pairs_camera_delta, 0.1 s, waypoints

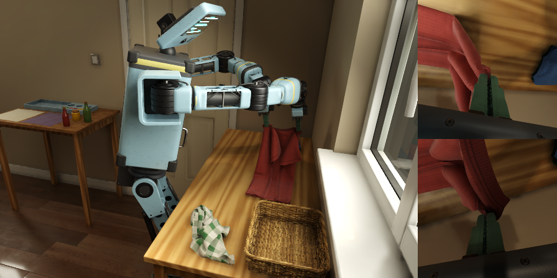R 431 -52 1449, 19 85 50, 25 -53 81, 2. L 285 -75 1488, 20 84 50, 27 -54 80, 3. Base. Camera 1508, 3 -93 -37

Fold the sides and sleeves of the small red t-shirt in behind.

R: position x=-1 y=+2 z=-4 rotation rx=-0.9 ry=-0.1 rz=+0.3 grip=-2 | L: position x=-1 y=+2 z=-4 rotation rx=-0.8 ry=-0.2 rz=+0.3 grip=-3 | base forward=+1 left=+3 turn_left=+0.0
